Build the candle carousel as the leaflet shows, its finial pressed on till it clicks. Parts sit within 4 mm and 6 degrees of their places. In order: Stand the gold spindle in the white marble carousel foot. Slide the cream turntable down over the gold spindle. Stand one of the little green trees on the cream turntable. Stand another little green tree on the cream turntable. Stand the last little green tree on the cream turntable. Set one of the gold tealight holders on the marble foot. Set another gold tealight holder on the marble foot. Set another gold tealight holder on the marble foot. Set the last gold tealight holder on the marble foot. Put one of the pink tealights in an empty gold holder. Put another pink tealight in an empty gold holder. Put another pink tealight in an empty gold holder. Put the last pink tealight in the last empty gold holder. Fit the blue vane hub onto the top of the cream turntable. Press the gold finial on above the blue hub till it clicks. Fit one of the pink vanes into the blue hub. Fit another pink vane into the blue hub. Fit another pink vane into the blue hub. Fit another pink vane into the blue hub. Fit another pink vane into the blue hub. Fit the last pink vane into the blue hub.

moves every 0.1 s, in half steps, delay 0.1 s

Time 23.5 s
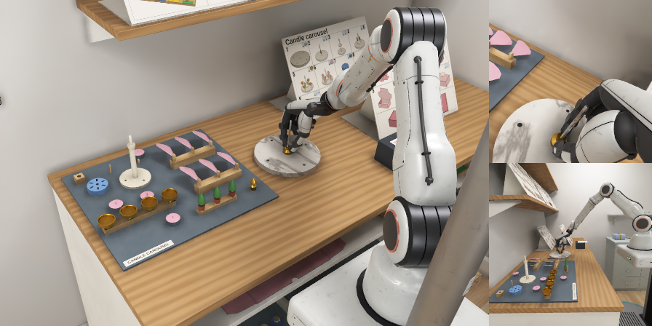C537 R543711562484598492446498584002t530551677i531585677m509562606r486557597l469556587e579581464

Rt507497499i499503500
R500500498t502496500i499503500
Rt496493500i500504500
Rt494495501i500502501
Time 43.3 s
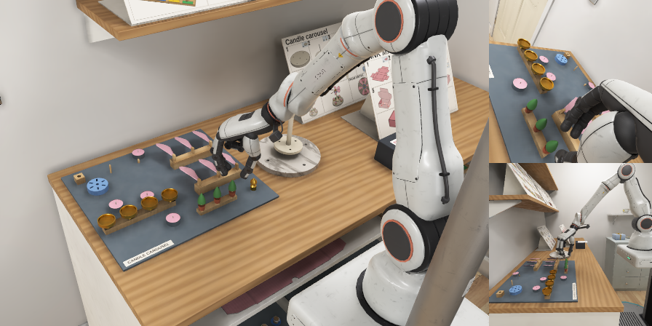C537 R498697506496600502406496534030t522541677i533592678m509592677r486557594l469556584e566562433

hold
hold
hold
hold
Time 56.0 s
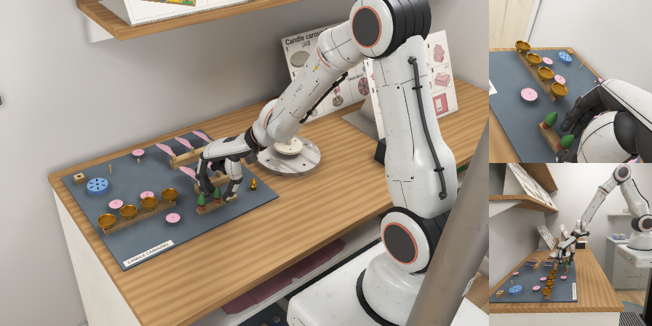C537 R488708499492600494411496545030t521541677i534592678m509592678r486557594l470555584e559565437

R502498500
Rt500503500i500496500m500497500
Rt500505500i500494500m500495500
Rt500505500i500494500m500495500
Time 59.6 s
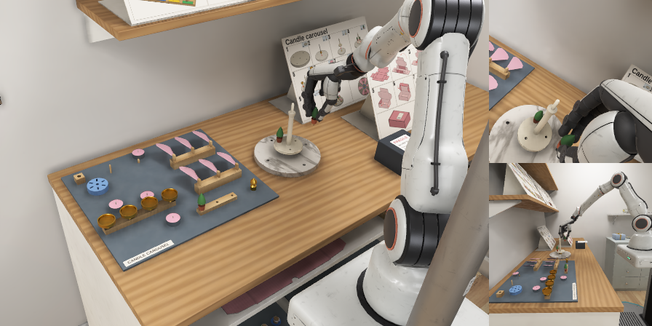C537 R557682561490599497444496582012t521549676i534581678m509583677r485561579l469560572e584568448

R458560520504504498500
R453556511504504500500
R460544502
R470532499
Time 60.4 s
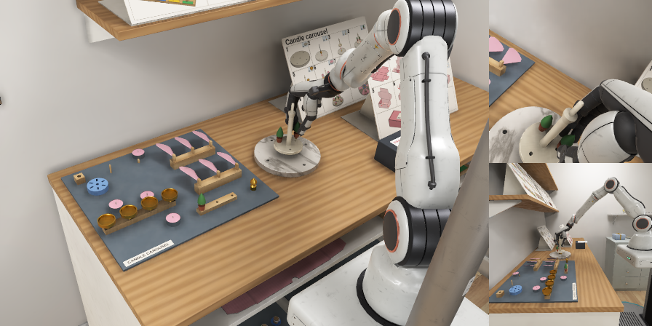C537 R547696565490600499446496584012t521549676i534581678m509583677r485561579l469560572e579574456

hold
hold
R498498496
hold
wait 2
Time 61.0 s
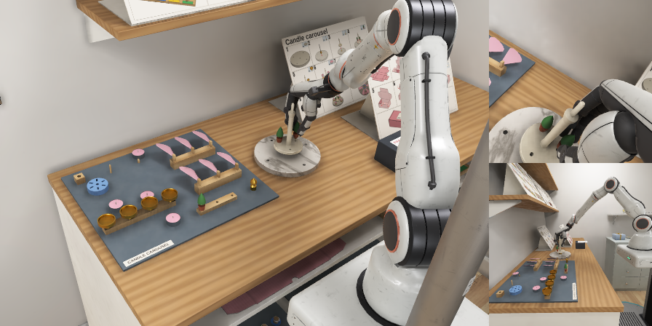C537 R546696565490600499446496584012t521549676i534581678m509583677r485561579l469560572e579574456

R502504498502500500500
R502508498
R502510496
R500506498
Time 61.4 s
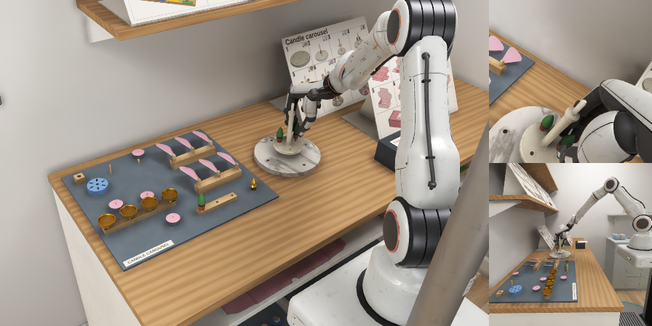C537 R546697565490600500446495584012t521549676i534581678m509583677r485561579l469560572e579574456

R500504498
R500504498
hold
hold
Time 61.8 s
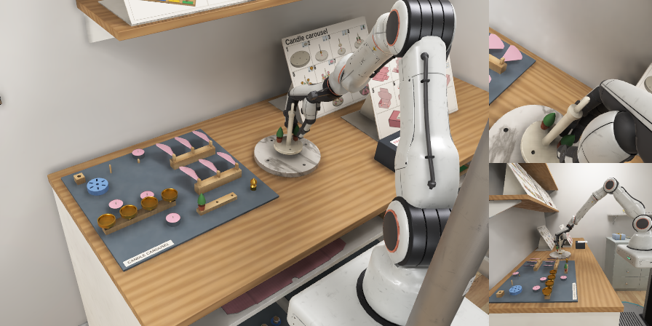C537 R546699565490600500446495584012t521549676i534581678m509583677r485561579l469560572e579575457

hold
hold
R502502498
R502506498
hold
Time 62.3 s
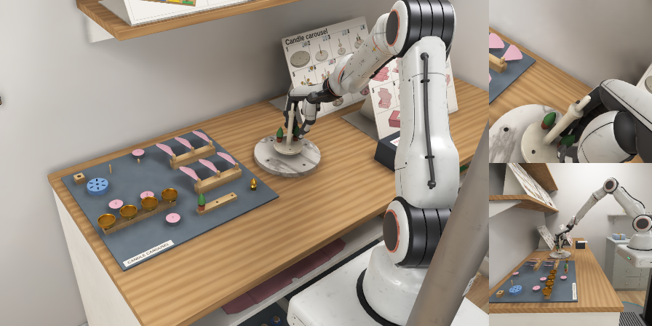C537 R546700565490600500446495584012t521549676i534581678m509583677r485561579l469560572e579575457

R500500498
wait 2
Rt501505499i500497499m500498499
R500498498t500501500i500500501m500499500
Rt500499500i500501500m500501500
Rt500498500i499502500m500502500
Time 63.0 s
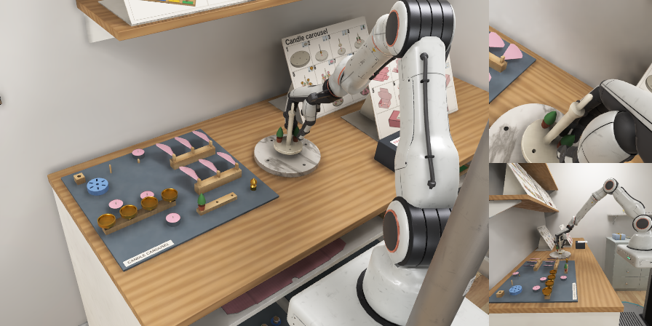C537 R546700565490600500446495584013t521548677i534582679m509583678r485561579l469560572e579575458

R500496496t500498500i500502499m500503500
R500490496t500497500i500503500m500503500
R502478498t500494500i500509500m500507500r500498505l501498505
R502466498t500495500l500498504
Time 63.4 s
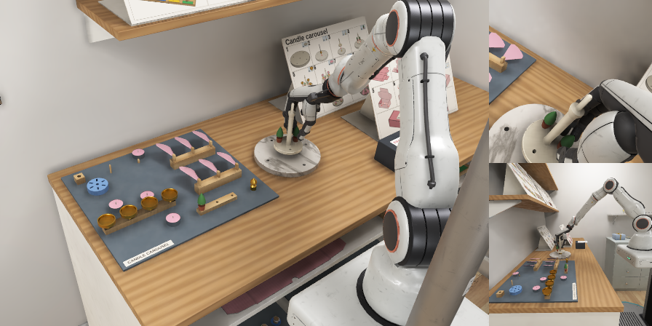C537 R546699564490600500446495584020t521545676i534585678m509587678r485561579l469560572e579574457

R502448500r500497510l501497508
R500432502r500499506l500499505
R505414508500502500500r500500505l500500504
R507402511500506500500r500500503l501500502
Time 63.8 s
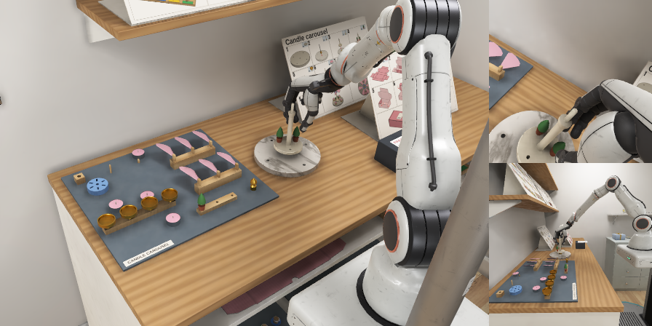C537 R547689565490600500446495584030t521541676i534592678m509592678r486558589l469556580e579571453

R505394510500510500500r500500503l501500502
R499392506498512500500l501500502
R489408489498512498500r500499502l500500502
R477426472500510498500
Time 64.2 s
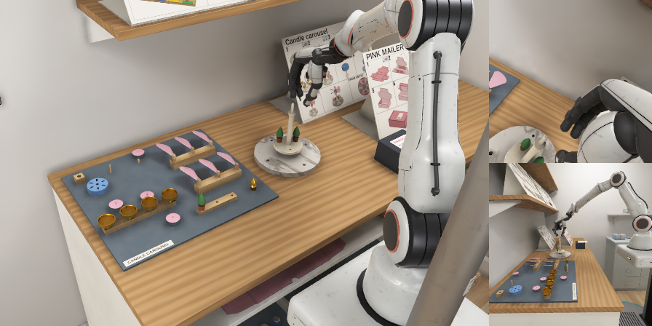C537 R547667567490599501452494587030t521541676i534592678m509592678r486558592l469557582e580566445

R459446450500510500500l501499501
R447462431500510500500r500500501l501499501
R437484414500512500500
R433500408498512500500
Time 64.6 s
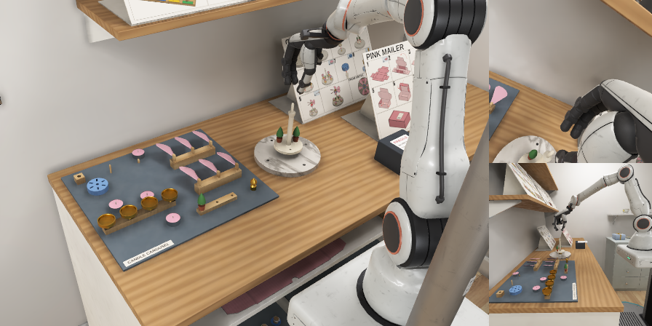C537 R538655556490599502461494592030t521541676i534592678m509592678r486557594l470556584e577558427

R431512406498510498500
R431518408498508498500
R433524412498508500500
R436530416498508502500
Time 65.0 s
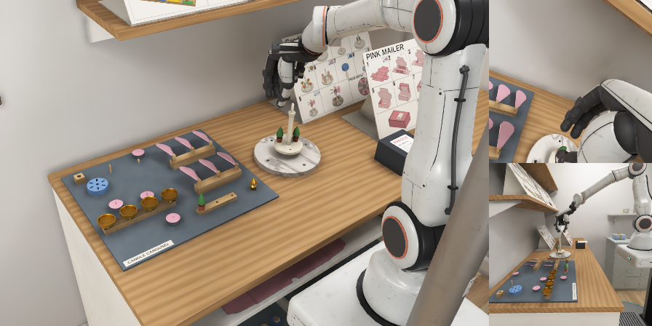C537 R524657539491600503467494594030t521541676i534592678m509592678r486557594l470555584e576555417

R440532421498508500500
R442534425498508500500
R445534429498506500500
R445538431498506502500
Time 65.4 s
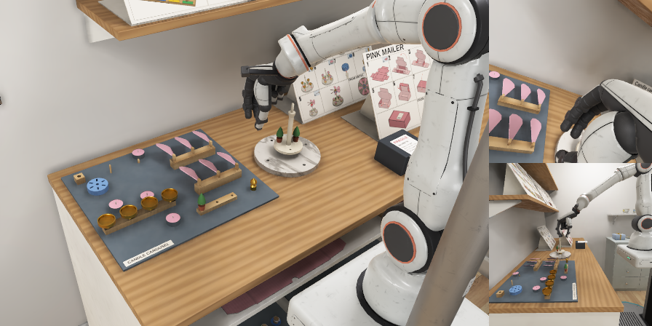C537 R510664521491600503473494596030t521541676i534592678m509592678r486557594l470555584e576554410

R441544431498506502500
R439552430498506500500
R437556430498506500500
R437562434498506502500
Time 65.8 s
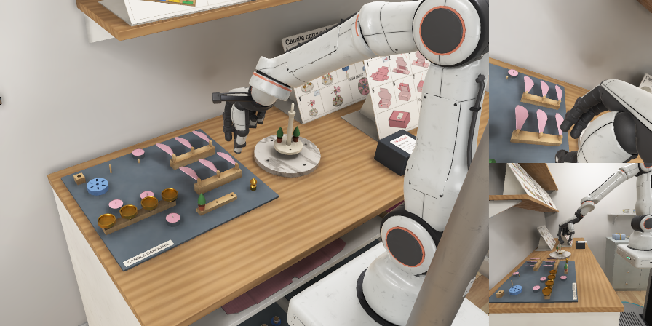C537 R497674506491600503478495597030t521541676i534592678m509592678r486557594l470555584e573554409

R438566438498504502500
R445566451
R455558466498502502500
R466552479
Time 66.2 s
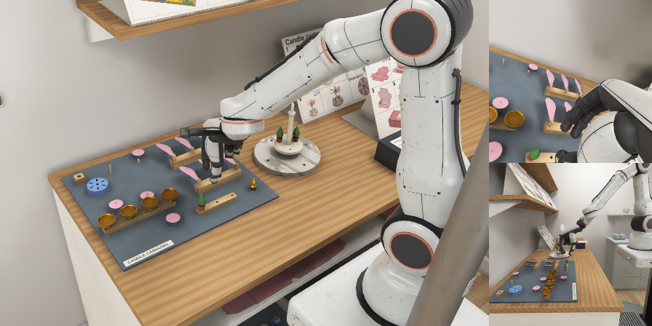C537 R483688494491600504481495598030t521541676i534592678m509592678r486557594l470555584e563557414

R477538490
R488520497
R498504498
hold
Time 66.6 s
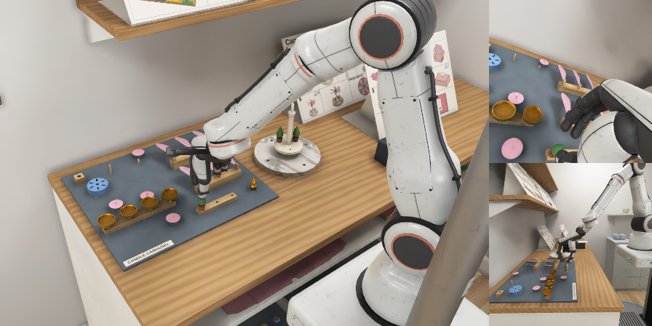C537 R477697491490600503482496598030t521541676i534592678m509592678r486557594l470555584e554560418

hold
hold
hold
R504498502
hold
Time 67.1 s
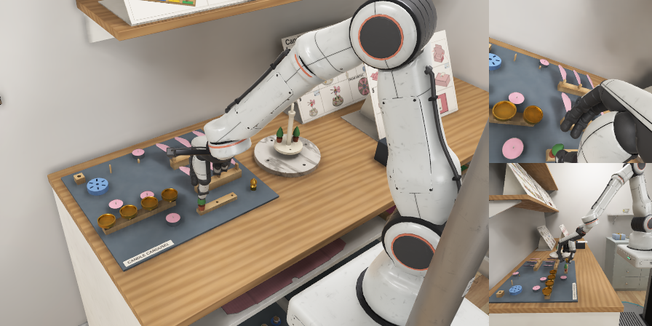C537 R477697491490599503482495598030t521541676i534592678m509592678r486557594l470555584e554560418

R504498502
hold
hold
hold
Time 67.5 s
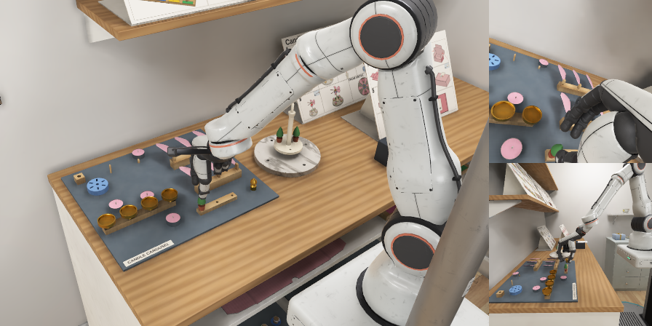C537 R478697491490599503482496598030t521541676i534592678m509592678r486557594l470555584e555560418

R502516498502500500500
R502534498
R502544500
R502540500500500500500
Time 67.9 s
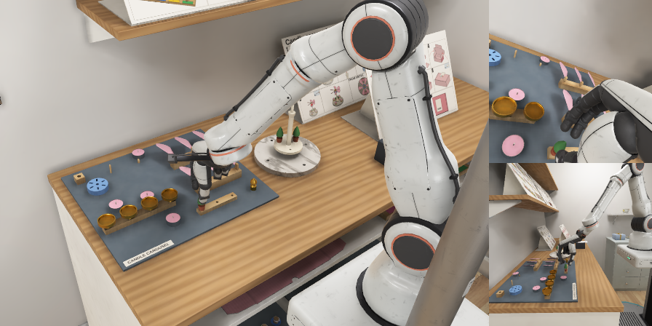C537 R478703491490599503482495598030t521541676i534592678m509592678r486557594l470555584e550562420

R502530500
R502520500
R502508500
hold
